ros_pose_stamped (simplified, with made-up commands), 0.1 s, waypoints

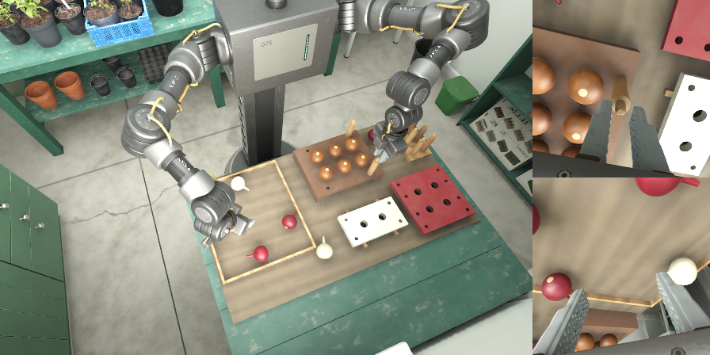R 534 -302 133, -32 39 -86, -78 -63 0, 68. L 512 195 173, 0 1 -100, 100 1 0, 19. Base. Camera 910 -359 1068, -45 17 -88, 36 93 0
right_pose: {position: {x: 0.5336, y: -0.3023, z: 0.1331}, orientation: {x: -0.871, y: 0.417, z: 0.236, w: 0.112}}
right_gripper: {position: 0.0685}
left_pose: {position: {x: 0.5116, y: 0.1950, z: 0.1735}, orientation: {x: -0.705, y: -0.709, z: -0.002, w: 0.002}}
left_gripper: {position: 0.0193}
base: {forward: 0.0000, left: 0.0000, turn_left: 0.000}

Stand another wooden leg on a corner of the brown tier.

right_pose: {position: {x: 0.5336, y: -0.3019, z: 0.1330}, orientation: {x: -0.874, y: 0.411, z: 0.233, w: 0.114}}
left_pose: {position: {x: 0.5083, y: 0.2137, z: 0.1784}, orientation: {x: -0.705, y: -0.710, z: -0.003, w: 0.000}}
